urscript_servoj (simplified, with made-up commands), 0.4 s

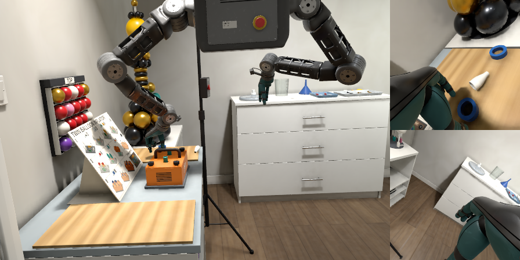R joints 5 43 -47 134 0 -83 61, 370 -139 254, 0 0 -100, 100 -1 0, 96, tips 15 -12 123, 21 106 124, 4 106 125, -13 107 122. L joints -30 54 -31 109 -14 -71 123, 229 413 48, -1 1 -100, -48 -88 0, 38, tips 15 -10 125, 15 -83 126, 6 -43 74, -10 -40 66. Torso joints 505. Base. Camera -1239 100 476, 97 7 -22, 6 -100 -6
right: servoj([0.0870, 0.7467, -0.8275, 2.3364, -0.0024, -1.4420, 1.0584])
right: rq_move(0)
right: set_thumb([0.015, -0.012, 0.123])
right: set_index([0.021, 0.106, 0.124])
right: set_middle([0.004, 0.106, 0.125])
right: set_ring([-0.013, 0.107, 0.122])
left: servoj([-0.5240, 0.9436, -0.5486, 1.9068, -0.2396, -1.2318, 2.1444])
left: rq_move(153)
left: set_thumb([0.015, -0.010, 0.125])
left: set_index([0.015, -0.083, 0.126])
left: set_middle([0.006, -0.043, 0.074])
left: set_ring([-0.010, -0.040, 0.066])
set_torso([0.505])
set_base([0.000, 0.000, 0.0000])

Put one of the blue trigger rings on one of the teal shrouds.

left: servoj([-0.4895, 0.9101, -0.5609, 1.8659, -0.2364, -1.2196, 2.1201])
left: rq_move(165)
left: set_thumb([0.015, -0.015, 0.125])
left: set_index([0.015, -0.079, 0.126])
left: set_ring([-0.010, -0.041, 0.065])
